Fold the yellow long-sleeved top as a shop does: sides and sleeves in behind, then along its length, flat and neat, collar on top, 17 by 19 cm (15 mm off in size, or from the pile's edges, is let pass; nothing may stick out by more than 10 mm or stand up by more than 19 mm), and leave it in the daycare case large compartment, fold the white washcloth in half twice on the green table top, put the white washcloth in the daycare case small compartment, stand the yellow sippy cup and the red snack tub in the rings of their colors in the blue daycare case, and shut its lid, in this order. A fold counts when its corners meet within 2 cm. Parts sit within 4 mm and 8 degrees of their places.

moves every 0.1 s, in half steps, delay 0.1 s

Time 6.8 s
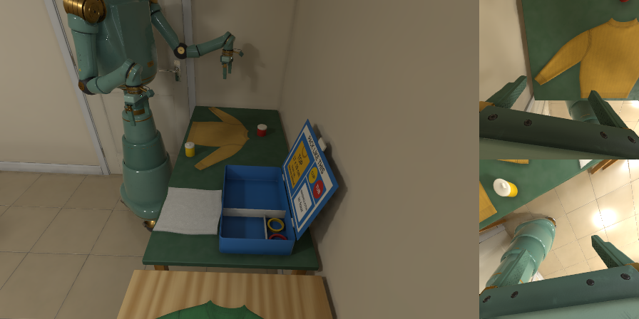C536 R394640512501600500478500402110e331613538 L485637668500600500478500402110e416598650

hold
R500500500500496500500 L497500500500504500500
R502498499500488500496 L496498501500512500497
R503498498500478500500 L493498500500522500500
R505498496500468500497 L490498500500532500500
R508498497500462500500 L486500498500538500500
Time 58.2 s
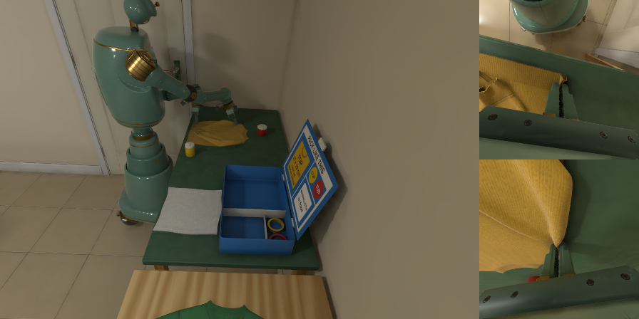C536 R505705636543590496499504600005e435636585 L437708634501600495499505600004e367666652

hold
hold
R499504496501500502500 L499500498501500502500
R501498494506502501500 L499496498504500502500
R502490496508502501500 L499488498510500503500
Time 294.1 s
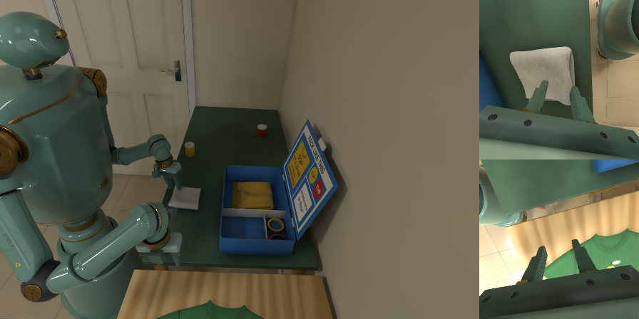C536 R457675358511599509599490498045e391654331 L439693456522597498408522532040e362667477

L495514496494468495500e480500500
L495514496494470495500e482500503
L496512498495474496500e488500507
L496510498496480498500e492500509
R500498500 L499506498498486497500e496500508
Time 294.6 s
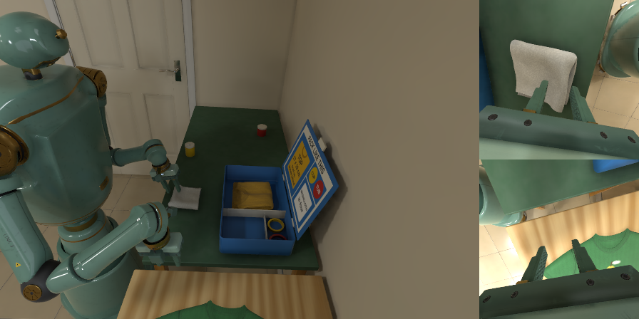C536 R457675358511599509599490498045e391654331 L438697456527596499404527506040e358667478

hold
L500500500500498500500
hold
hold
hold
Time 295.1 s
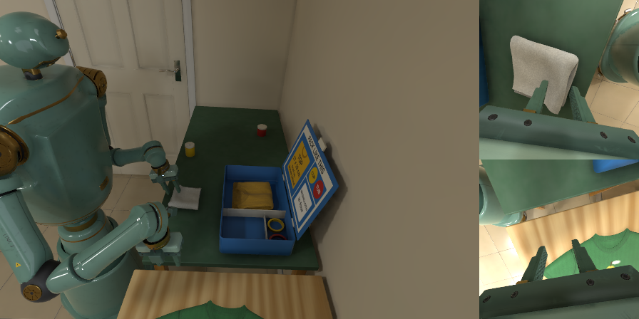C536 R457675358511599509599490498045e391654331 L438697455527596500404527501040e358668479

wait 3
L498512501498500501504
L497526500500500503500
L496532501
L496530501
L497524500e494500505
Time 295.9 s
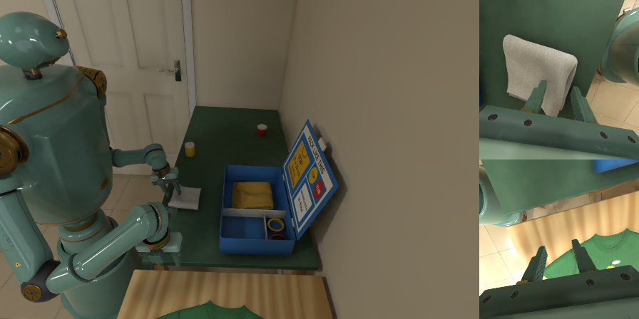C536 R457675358511599509599490498045e391654331 L437703455526597500403526501044e356667478

L499518498e501500514
hold
L498504501
hold
hold
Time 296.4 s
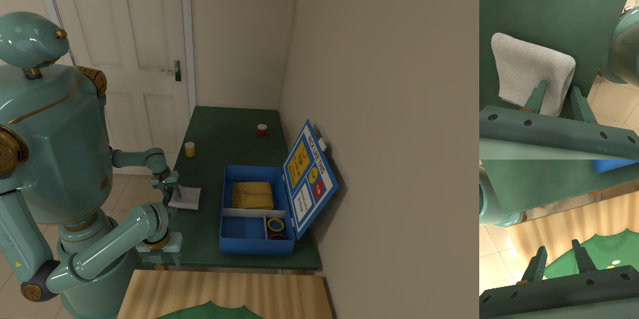C536 R457675358511599509599490498045e391654331 L437706455526597500403526501044e356667479

hold
L500500500
L500502500
L500504500
L500506500
hold
L501504502
hold
